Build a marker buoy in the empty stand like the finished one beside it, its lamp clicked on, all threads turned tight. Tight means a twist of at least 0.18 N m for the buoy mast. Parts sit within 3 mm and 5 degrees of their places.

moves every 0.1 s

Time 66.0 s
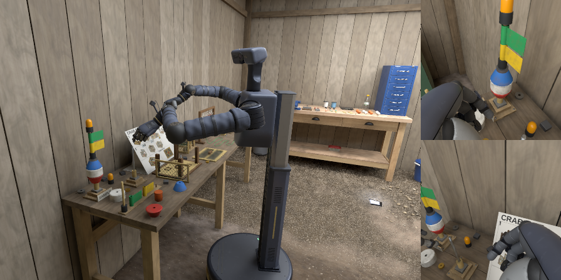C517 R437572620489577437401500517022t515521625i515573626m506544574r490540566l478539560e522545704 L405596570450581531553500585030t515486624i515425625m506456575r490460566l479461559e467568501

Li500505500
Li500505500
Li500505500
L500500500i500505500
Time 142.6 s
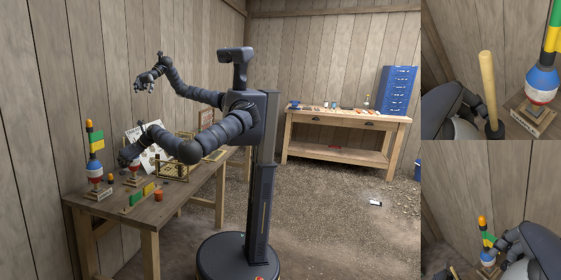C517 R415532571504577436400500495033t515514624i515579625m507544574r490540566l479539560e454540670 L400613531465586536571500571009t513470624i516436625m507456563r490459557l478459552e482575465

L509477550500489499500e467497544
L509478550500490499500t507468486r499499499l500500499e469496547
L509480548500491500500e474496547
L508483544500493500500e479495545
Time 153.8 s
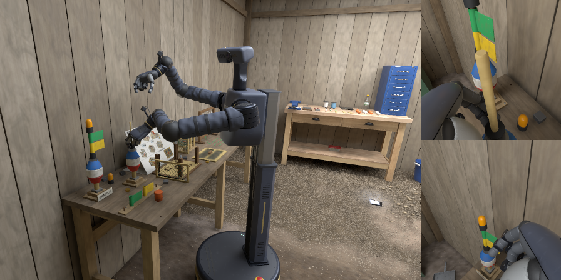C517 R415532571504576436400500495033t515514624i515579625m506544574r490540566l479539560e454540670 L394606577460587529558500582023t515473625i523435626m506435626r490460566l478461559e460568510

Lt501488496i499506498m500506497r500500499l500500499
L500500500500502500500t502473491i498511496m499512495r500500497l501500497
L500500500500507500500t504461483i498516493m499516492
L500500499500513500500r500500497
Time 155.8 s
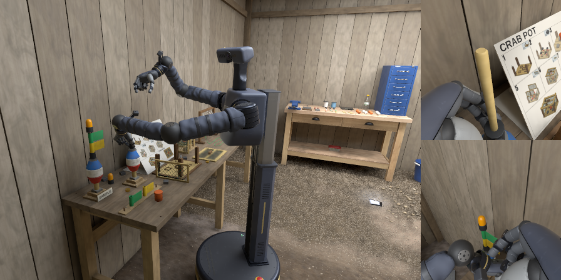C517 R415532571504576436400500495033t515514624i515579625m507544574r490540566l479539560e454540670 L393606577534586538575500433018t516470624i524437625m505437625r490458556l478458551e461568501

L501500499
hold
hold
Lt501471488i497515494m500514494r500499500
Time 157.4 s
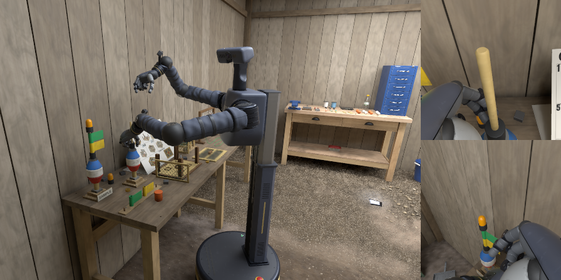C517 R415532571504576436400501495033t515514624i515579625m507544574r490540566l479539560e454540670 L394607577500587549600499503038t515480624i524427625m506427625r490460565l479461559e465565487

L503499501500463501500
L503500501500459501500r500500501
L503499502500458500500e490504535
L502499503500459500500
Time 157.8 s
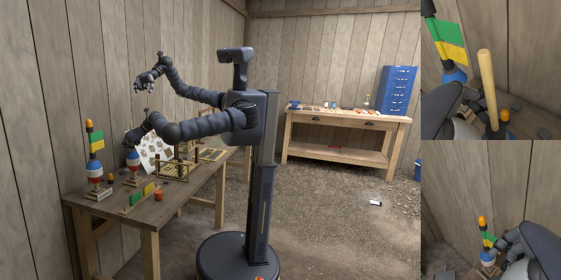C517 R415532571504577436400500495033t515514624i515579625m507544574r490540566l479539560e454540670 L394606577472587541582500557038t515480624i524426625m506427625r490460566l479461559e463567496

L502500502500465500500
L502500502499473500500
L501500501499483499500
Le499498510
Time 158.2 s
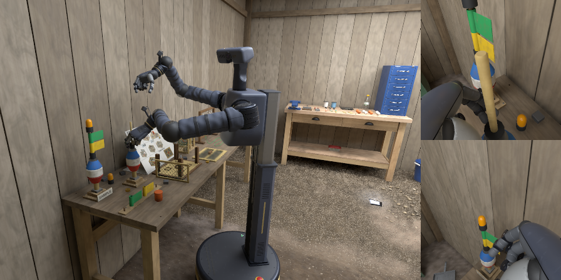C517 R415532571504576436400500495033t515514624i515579625m507544574r490540566l479539560e454540670 L394606577460587529558500581038t515480624i524426625m506427625r490460566l479461559e460569510

hold
L500500499500500500500
hold
Lt500498500i500502500m500501500
Lt500495500i500505500m500504500
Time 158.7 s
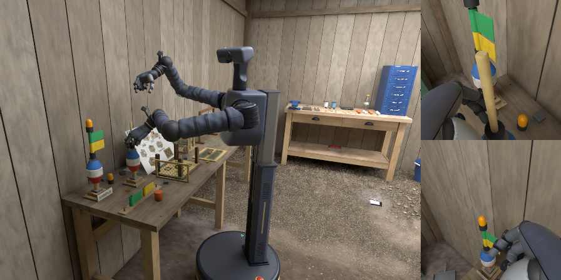C517 R415532571504576436400500495033t515514624i515579625m507544574r490540566l479539560e454540670 L394606577460587529558500581037t515480624i524427625m506427625r490460566l479461559e460568510

L501501500
Lt500496500i500505500m500504500
Lt500496500i500505500m500504500
Lt500496500i500505500m500504500
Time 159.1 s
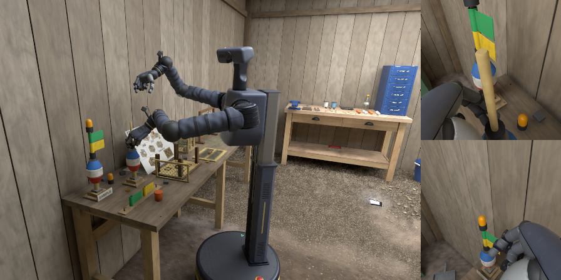C517 R415532571504576436400500495033t515514624i515579625m507544574r490540566l479539560e454540670 L394607577460587529558500581025t515474624i524434625m506433625r490460566l479461559e460568510

Lt500496500i500505500m500504500
Lt500501500i499501500m500504500
Lm500502500
L500500499500503500500t501489497i499506498m500504498l500499499
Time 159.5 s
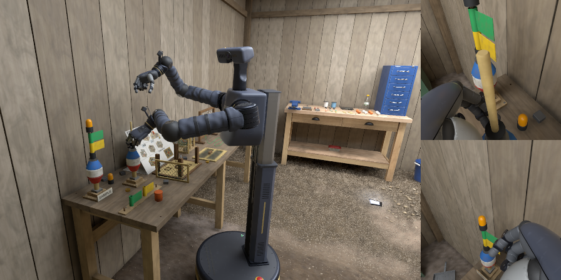C517 R415532571504576436400500495033t515514624i515579625m507544574r490540566l479539560e454540670 L394606577460587529558500581024t515474625i523435626m506436625r490460566l479461559e460568510

L500500499500508500500t502473491i498513496m500509496r500500497l500499498
L499500499500515500500t503471490i498514495m500510495l501500497
L499500498500523500500m500510496r500500497l501500497e504496470
L498500497500532500500i498514495m499511495r500500497
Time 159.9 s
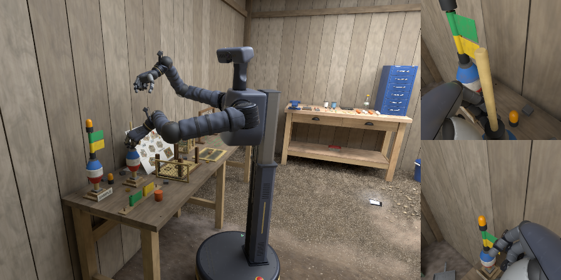C517 R415532571504576436400500495033t515514624i515579625m507544574r490540566l479539560e454540670 L394607577469587538578500563019t516471624i524436625m506436624r490460563l479461556e461568502

L497500498501539500500t502471489i498516495m499512495r500500497l501500498
L497500498501542500500t502468486i498517494m499514494l500500498e510495463
L497500499500543500500t503465484i497519493m500515494r500500497l500500498
L497500500500539500500l500500498e504486483
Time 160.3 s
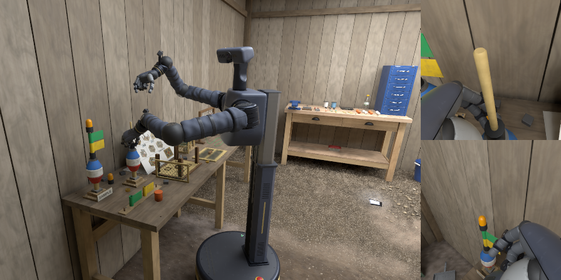C517 R415532571504577436400500495033t515514624i515579625m507544574r490540566l479539560e454540670 L394607577497587549600499507018t516470624i524436625m505437624r490460559l479461554e465565488

L497500500501534500500r500499497l500499498
L496500500501531500500
L496500501501530500500
L497500501500530500500i497520492r500499499l500499499
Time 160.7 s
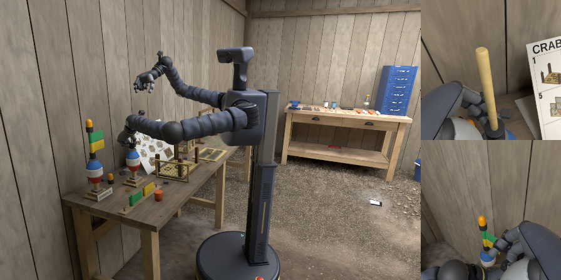C517 R415532571504577436400500495033t515514624i515579625m507544574r490540566l479539560e454540670 L393607577519587546593499463018t516470624i524436625m506436624r490459557l479460552e464564488

L498500501500529500500
L499500502501526500500
L499500502501521500500t503466485r499499499l500499499
hold
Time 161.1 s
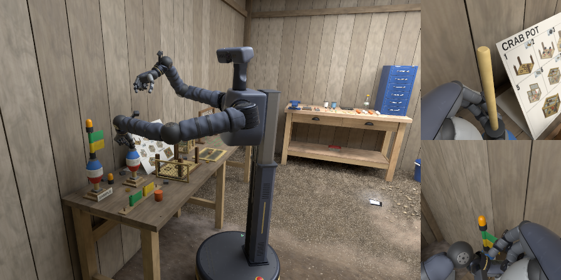C517 R415532571504577436400500495033t515514624i515579625m507544574r490540566l479539560e454540670 L393607577534586538575499434018t516470624i525437625m506436624r490458556l478458551e462568499

L501500500500503501500
L501500500500501501500t503467485r500499499
Lt502468486i496519493m500514494
Lt502472489i496517494m500512495
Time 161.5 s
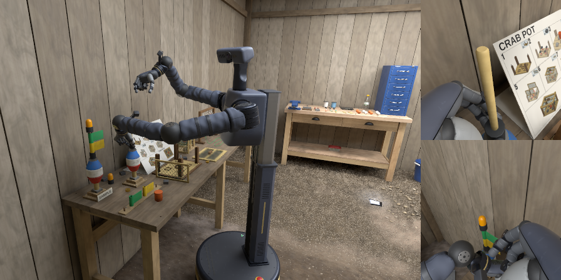C517 R415532571504577436400500495033t515514624i515579625m507544574r490540566l479539560e454540670 L393607577534587537574500433018t516470624i525437625m506436624r490457555l478458551e462568501

Lt501483495i497510497m500507498
Lt500496499i499502499m500502499
Lt500501500i500499500m500499500
L500500500t500502500i501498500m500498500
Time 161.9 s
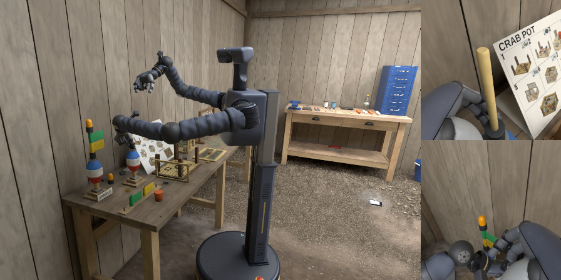C517 R415532571504576436400500495033t515514624i515579625m507544574r490540566l479539560e454540670 L393607577534587537574500433022t516472624i525435626m506435624r490457555l478458551e462568501

L500500500500498500500t500502500i501497500m500497500
L501500500500494500500t500505500i500495500m500495500r500501501l500500501
L501500499500489500500t500508500i499492500m500491501r500503503l500502504
L501499498500481500500m500494501r500501505l500501503
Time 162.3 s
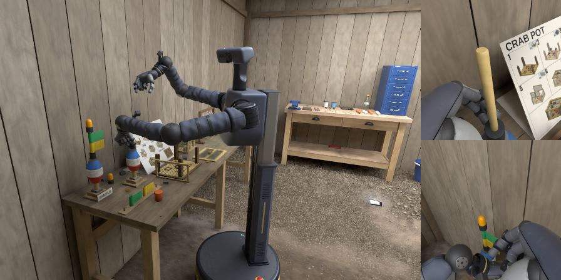C517 R415532571504576436400500495033t515514624i515579625m507544574r490540566l479539560e454540670 L393607577529587541582500443035t516478624i525428626m506428625r490459557l478459553e462568497

L502499498500474500500t500503500i499497500r500501504l501501504e506486471
L504500498500470500500r500500507
L504500499500470500500i499500500l501502504e505493483
L504499500500469500500e504506492
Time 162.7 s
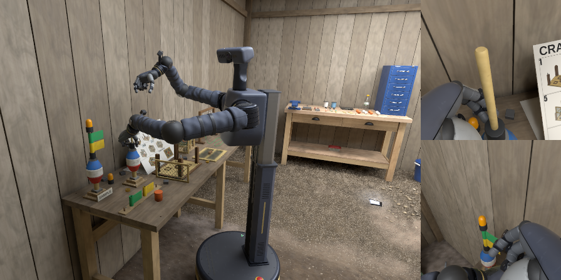C517 R415532571504576436400500495033t515514624i515579625m507544574r490540566l479539560e454540670 L394607577509587548598500481038t516480624i524427626m506426625r490460565l479461557e465563487

L503500500500467499500r500500502l501501503
L502499500501466500500l500500502
L502499501500463500500
L502499501500459500500l500500501
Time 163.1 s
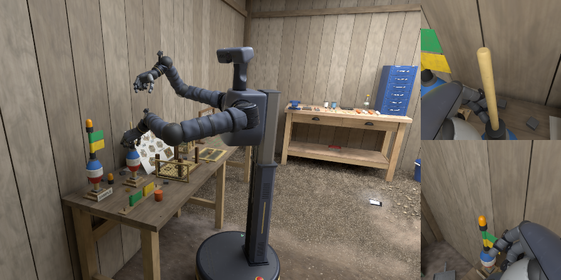C517 R415532571504577436400500495033t515514624i515579625m507544574r490540566l479539560e454540670 L394606577484587547594499533038t516480624i524427626m506426625r490460566l478461559e464566489

L503499502500458500500e490504537
L503500503500459500500
L502500502499466500500
L501500502499474500500
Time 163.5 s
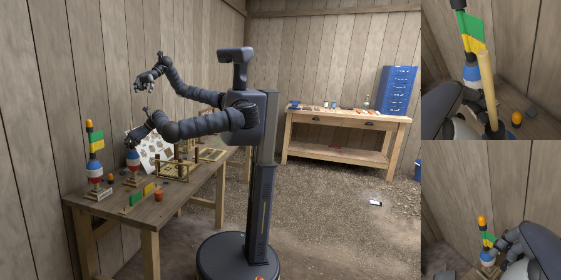C517 R415532571504576436400500495033t515514624i515579625m507544574r490540566l479539560e454540670 L394606577462586532565500576038t516480624i524427626m506426625r490460566l479461560e461568505

L500500500499485500500
L501501500
hold
hold
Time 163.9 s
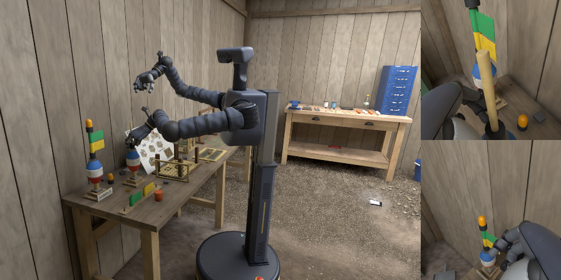C517 R415532571504577436400500495033t515514624i515579625m507544574r490540566l479539560e454540670 L394606577459587529558500582038t516480624i524427626m506426625r490460566l479461560e460569510

Lt499497500i500504500m500504500
L500500500500500499500t499496500i500506500m500505500
Lt500496500m500505500
Lt500496500i500506500m500505500
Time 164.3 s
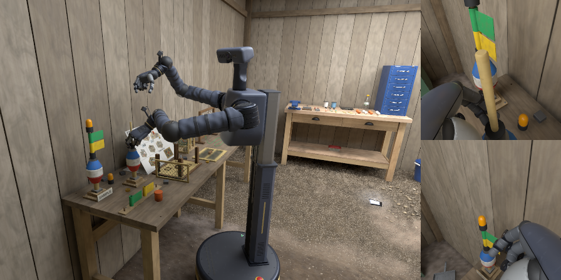C517 R415532571504576436400500495033t515514624i515579625m507544574r490540566l479539560e454540670 L394606577460587529558500582029t515476624i524432626m506431625r490460566l479461560e460569510

Lt500496500i500506500m500505500
Li500506500m500505500
Lt500496500m500505500
L501500500500501501500t500501500i500501499m500505500
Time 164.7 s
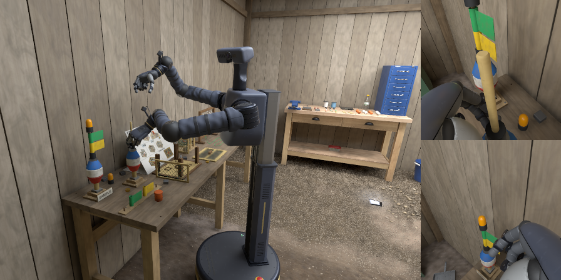C517 R415532571504576436400500495033t515514624i515579625m507544574r490540566l479539560e454540670 L394606577460587529558500582022t515474625i524436626m506437626r490460566l479461560e460569510

L500500500500505501500t500499499i500503499m500501499e500497493
L499501499500510500500t501485496i499509497m500506497r500500499l500500499
L499500498501518499500t503471490i498515495m500511494r500500497l501500497
L499500498501526500500t503466487i497517494m499514494
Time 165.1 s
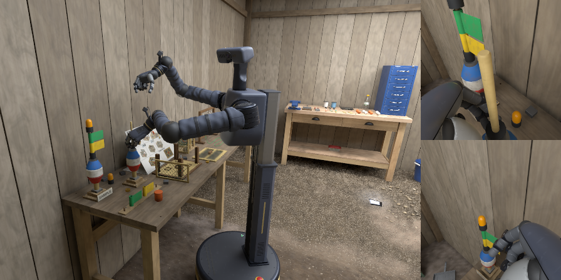C517 R415532571504576436400500495033t515514624i515579625m507544574r490540566l479539560e454540670 L394607577466587536573500569019t515472624i524438625m506438625r490460564l479461558e461568505

L498500498500534500500t503466486i497518493m499514493r500500497l501499497e507496462
L497500498500539500500t504465485i496519493m499515493r500500497l501499497
L497501499500542500500i496520492m500516492
L497501500501542499500t505465485r500500497l500500498e507489475
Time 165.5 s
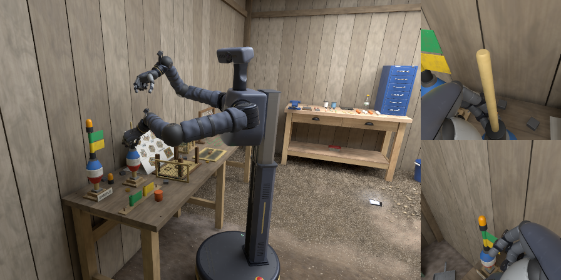C517 R415532571504577436400500495033t515514624i515579625m507544574r490540566l479539560e454540670 L394607577491587549598500518018t515471624i523438625m507438625r490460561l479460555e464567490

L497501500501538499500r500500497l500500498
L497501500501533500500e500491496
L497501500500531500500r500499498l500499498
L497501501500530500500
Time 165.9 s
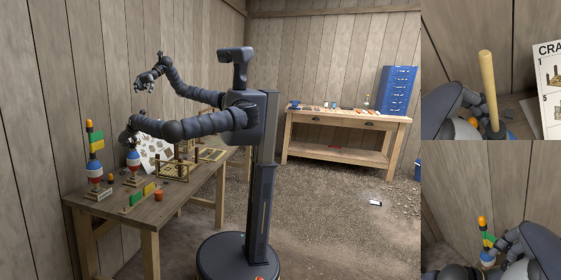C517 R415532571504576436400500495033t515514624i515579625m507544574r490540566l479539560e454540670 L393607577516587547595499470018t515472624i523438625m507438625r490460558l479460552e465563487

L497500501500530500500
L498500502501528501500r500499499l500499499
L499500502501525501500
L500500502500518500500
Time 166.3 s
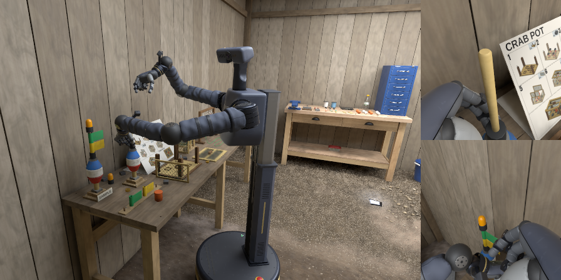C517 R415532571504577436400501495033t515514624i515579625m507544574r490540566l479539560e454540670 L393607577532586539577500436018t515472624i523438625m507438625r490459557l478459551e462568497

L501500501500509500500r499499499
hold
hold
hold
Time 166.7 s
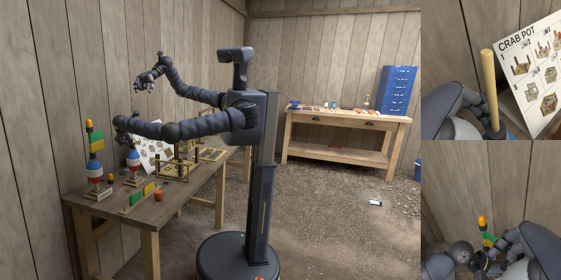C517 R415532571504577436400500495033t515514624i515579625m507544574r490540566l479539560e454540670 L393607577534587537574500433018t515472624i523438625m507438625r490458556l478458551e462568500

hold
Lt503473490i498515495m498512495r500499499
Lt501490498i500505499m499504499r500499500
Lt500501500i500499500m500499500r500501500
L500500500500499500500t500502500i500498500m501498500r500501500
L500501500500495500500t500503500i499497500m501497500
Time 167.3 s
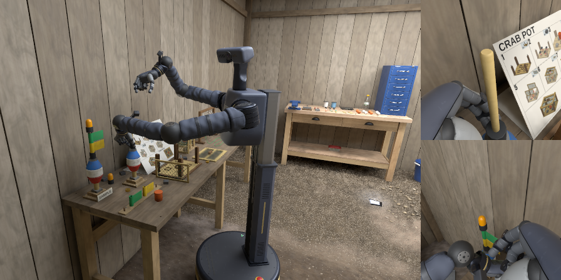C517 R415532571504576436400500495033t515514624i515579625m507544574r490540566l479539560e454540670 L393607577533587537575500434022t515474624i524436626m507437625r490458556l478458551e462568500

L501500499500490500500t500504500i499496500m501496500
L501500498500482500500t500507500i500491500m500490500r500501502l500501504
L502499498500475500500t500505500i501493499m499490500r500501506l500501503
L503499499500471500500m499494500r500501505l501502506
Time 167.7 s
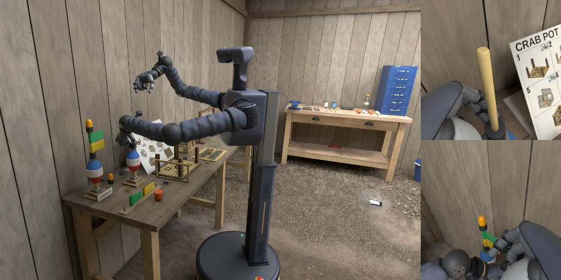C517 R415532571504576436400501495033t515514624i515579625m507544574r490540566l479539560e454540670 L393607577523587544589500454036t515479624i523428626m507428625r490459559l478459554e464566491

L504500499500470500500l500501503e504488482
L504500500500470500500r500500502l500500503e504498489
L503500500500468499500r500500502l500500502e501505499
L502499500500466500500t500499500r500500502
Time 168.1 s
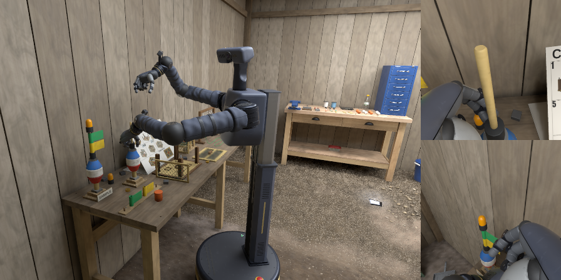C517 R415532571504576436400501495033t515514624i515579625m507544574r490540566l479539560e454540670 L394607577502587549600499497039t515480624i524427625m507426625r490460563l478460557e465565486

L502499501500463500500r500500502
L503499502500460500500r500500502l501500501
L503499502500458500500r500500502e490504535
L503499502500458500500
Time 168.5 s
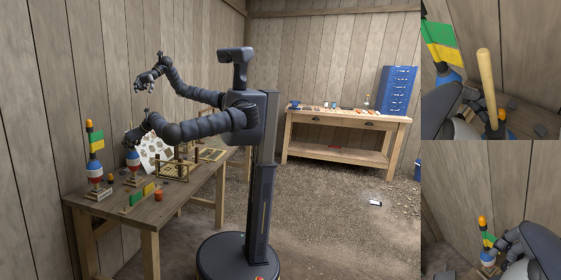C517 R415532571504577436400500495033t515514624i515579625m507544574r490540566l479539560e454540670 L394607577475587543586499551038t515480624i524427625m507426625r490460565l479460559e463567496

L502500502500464500500
L502501502499473500500
L501501501499483500500e497498523
hold
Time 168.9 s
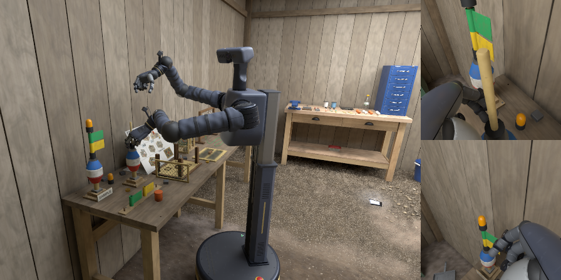C517 R415532571504576436400500495033t515514624i515579625m507544574r490540566l479539560e454540670 L394607577459586529559500581038t515479624i524427625m507426625r490460566l479460559e460568509

hold
L500500499
Lt500499500m500501500
L500500499500500499500t500496500i500504500m500504500
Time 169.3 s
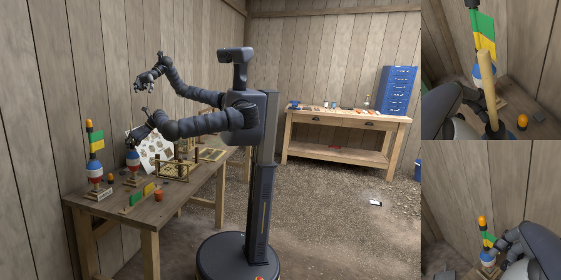C517 R415532571504577436400500495033t515514624i515579625m507544574r490540566l479539560e454540670 L394606577459587529558500582038t515479624i524427625m507426625r490460566l479460559e460568510

hold
Lt500496500m500504500
Lt500497500i500503500m500504500
Lt500497500i500503500m500504500
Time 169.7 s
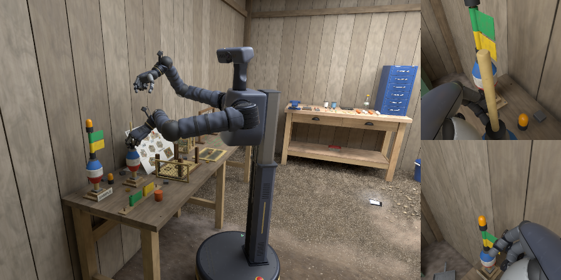C517 R415532571504576436400500495033t515514624i515579625m507544574r490540566l479539560e454540670 L394607577460587529558500582029t515475624i524431625m507431625r490460566l479460559e460568510

Lt500497500i500503500m500504500
Lt500497500i500503500m500504500
Lt500496500i500503500m500504500
L499500500500503500500t500501500i500503500m500504500
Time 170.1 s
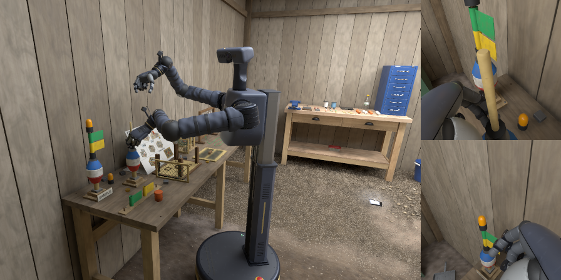C517 R415532571504576436400500495033t515514624i515579625m507544574r490540566l479539560e454540670 L394607577460587529558500582023t515473624i524434625m507436625r490460566l479460559e460568510

L499500499500508500500t500499500i499500500m500501500
L499500498500516500500t501484495i499506498m499506497r500500499l500500499
L499500498500524500500t503469488i498512496m499512494r500500497l500500497
L498500498500532500500t504463483i498517494m499516492e507497463
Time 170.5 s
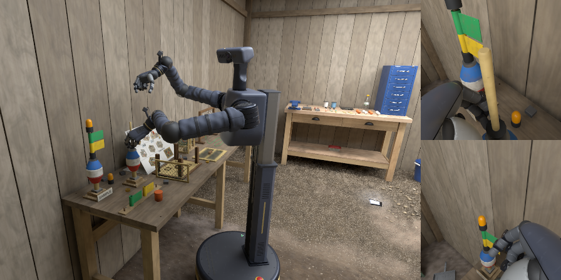C517 R415532571504576436400500495033t515514624i515579625m507544574r490540566l479539560e454540670 L394607577467587537574500567019t515471624i523435625m506437625r490460565l479460558e461568502

L497500498501538500500t504465485r500500497
L497500498501541500500t504466485i498517494m499517492r500500497l501499498
L497501499501543500500l501499498e508492472
L497501500501539500500r500500497l501499498e503486484
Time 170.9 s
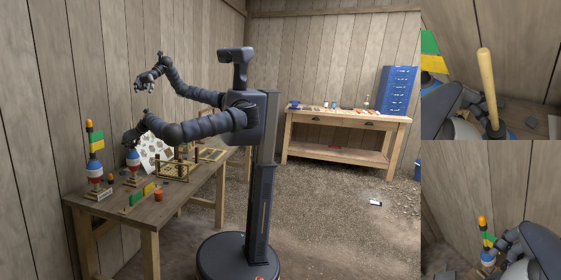C517 R415532571504577436400500495033t515514624i515579625m507544574r490540566l479539560e454540670 L394607577493587549599500515018t515470624i524436625m506437625r490460561l479460555e465565488

L497500500500534500500r500499497l500500498
L497500501500531499500
L497500501501530499500r500499497l500500498
L497500501501530500500
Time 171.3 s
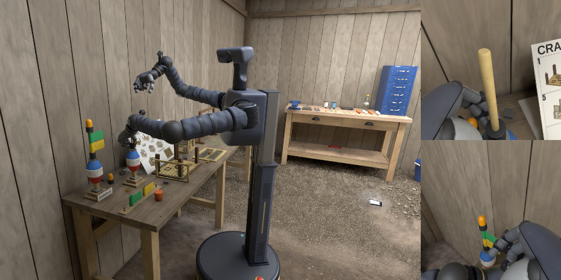C517 R415532571504576436400500495033t515514624i515579625m507544574r490540566l479539560e454540670 L393607577517587547595499468018t515470624i524436625m506437625r490459558l479459553e465564488

L498500501501529501500
L499500502500526500500r499499499l500499499
L499500502500521500500
L500500502500512500500
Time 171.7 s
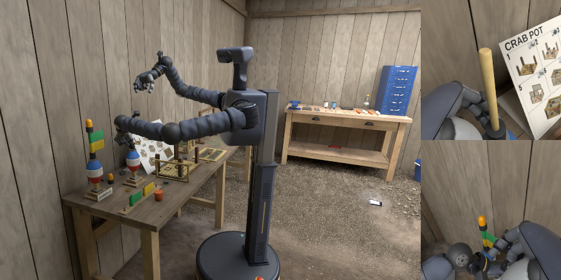C517 R415532571504577436400500495033t515514624i515579625m507544574r490540566l479539560e454540670 L393607577533586538577499436018t515470624i524436625m506437625r490458556l478459551e462568499

hold
Lt503470488i498515495m500515494r500498499l500500499
Lt503476491i498512496m500512495
Lt502484495i498508498m500508497r500499500
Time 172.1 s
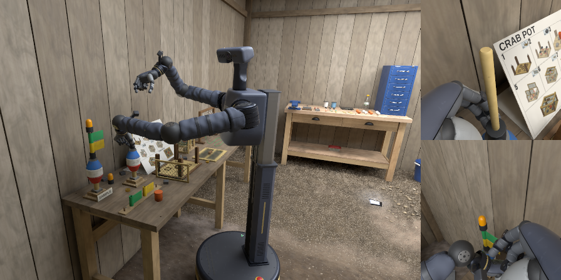C517 R415532571504577436400500495033t515514624i515579625m507544574r490540566l479539560e454540670 L393607577534586537574500433019t515470624i524436625m507437625r490457556l478458551e461568501

Lt500496499i499502499m499502499r500501500l500500501
Lt500501500i500499500m499499500
Lt500502500i501498500m499498500r500501500
L500500499500498500500t500503500i500497500m500496500
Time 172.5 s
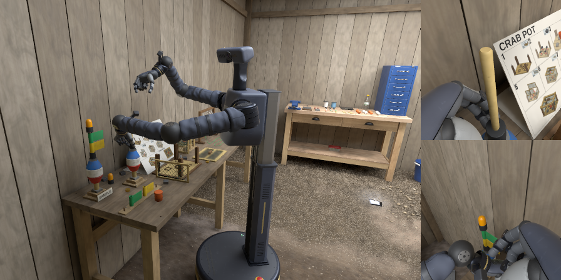C517 R415532571504576436400500495033t515514624i515579625m507544574r490540566l479539560e454540670 L393607577534586537575499433023t515472624i524433625m506435625r490458556l478458551e461568501

L501500499500494500500t500506500i500495500m500494500r500501501
L501500499500489500500t500508500i500493500m500493500r500501504l501501503
L501500498500481500500t500506500i500496500m500494500
L502500498500474501500r500501507l501502505e506486470
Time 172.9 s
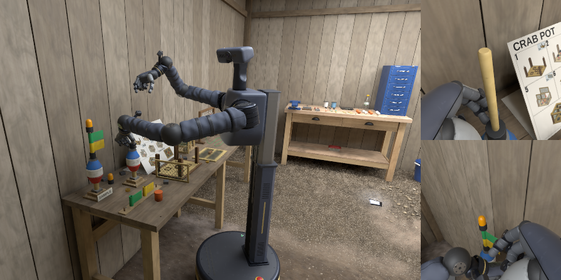C517 R415532571504576436400501495033t515514624i515579625m507544574r490540566l479539560e454540670 L393607577525587543587499451037t514479624i524427625m506428625r490459560l478459554e463568494

L504500498500471500500l500500503e505482474
L505500499500470500500r500501505l500500503e505493483
L504499501500469500500r500500502l500500502e504505492
L503500501500467500500r500500502
